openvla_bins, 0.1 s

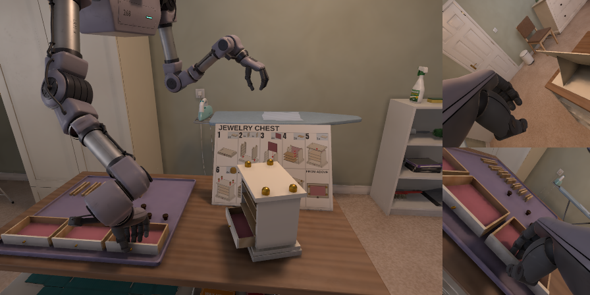R -253 261 676, 2 94 35, -9 -34 93, 16, tips 15 31 124, 22 63 125, 5 63 125, -12 63 122, -32 64 110. L 160 -271 1120, 14 92 37, -90 -3 43, 25, tips 15 -27 124, 22 -67 125, 5 -66 125, -13 -67 122, -32 -68 110. Base. Camera 1329, -2 -94 -35

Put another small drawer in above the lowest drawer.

128 128 128 128 128 128 36 128 130 128 128 126 128 128 126 128 128 125 128 128 126 128 128 128 128 128 128 128 66 128 128 128 128 128 128 128 128 128 128 128 128 128 128 128 128 128 128
